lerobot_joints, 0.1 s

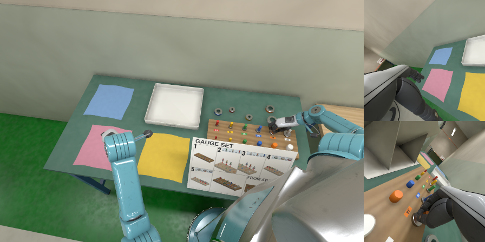R joints -45 44 30 75 115 -52 -100, 165 -557 903, 11 -1 -99, 84 53 9, 1, tips 15 39 124, 21 48 123, 4 60 126. L joints 50 1 -29 91 7 -101 29, 559 83 1191, 0 0 -100, -100 0 0, 96, tips 15 12 123, 21 -106 124, 4 -106 125. Torso joints 498. Base. Camera 201 138 1834, 35 -38 -86, -75 -66 -2
{"right_j1.pos": -45.3, "right_j2.pos": 43.8, "right_j3.pos": 30.4, "right_j4.pos": 75.3, "right_j5.pos": 114.5, "right_j6.pos": -52.4, "right_j7.pos": -100.4, "right_grip.pos": 1, "right_thumb_x.pos": 15.2, "right_thumb_y.pos": 38.7, "right_thumb_z.pos": 123.9, "right_index_x.pos": 21.0, "right_index_y.pos": 48.5, "right_index_z.pos": 123.0, "right_middle_x.pos": 4.3, "right_middle_y.pos": 60.0, "right_middle_z.pos": 126.0, "left_j1.pos": 50.5, "left_j2.pos": 1.0, "left_j3.pos": -28.8, "left_j4.pos": 90.7, "left_j5.pos": 6.8, "left_j6.pos": -100.7, "left_j7.pos": 29.3, "left_grip.pos": 100, "left_thumb_x.pos": 15.1, "left_thumb_y.pos": 12.0, "left_thumb_z.pos": 123.1, "left_index_x.pos": 21.2, "left_index_y.pos": -105.6, "left_index_z.pos": 124.2, "left_middle_x.pos": 4.1, "left_middle_y.pos": -106.2, "left_middle_z.pos": 125.3, "t1.pos": 498.1, "forward.pos": 0.0, "left.pos": 0.0, "turn_left.pos": 0.0}

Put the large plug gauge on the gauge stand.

{"right_j1.pos": -45.3, "right_j2.pos": 43.8, "right_j3.pos": 30.3, "right_j4.pos": 75.1, "right_j5.pos": 114.5, "right_j6.pos": -52.4, "right_j7.pos": -100.5, "right_grip.pos": 5, "right_thumb_x.pos": 15.3, "right_thumb_y.pos": 36.3, "right_thumb_z.pos": 124.0, "right_index_x.pos": 21.0, "right_index_y.pos": 51.3, "right_index_z.pos": 123.2, "right_middle_x.pos": 4.3, "right_middle_y.pos": 62.5, "right_middle_z.pos": 126.3, "left_j1.pos": 50.5, "left_j2.pos": 1.0, "left_j3.pos": -28.8, "left_j4.pos": 90.6, "left_j5.pos": 6.8, "left_j6.pos": -100.7, "left_j7.pos": 29.3, "left_grip.pos": 100, "left_thumb_x.pos": 15.1, "left_thumb_y.pos": 12.0, "left_thumb_z.pos": 123.1, "left_index_x.pos": 21.2, "left_index_y.pos": -105.6, "left_index_z.pos": 124.2, "left_middle_x.pos": 4.1, "left_middle_y.pos": -106.2, "left_middle_z.pos": 125.3, "t1.pos": 498.1, "forward.pos": 0.0, "left.pos": -0.1, "turn_left.pos": 0.0}
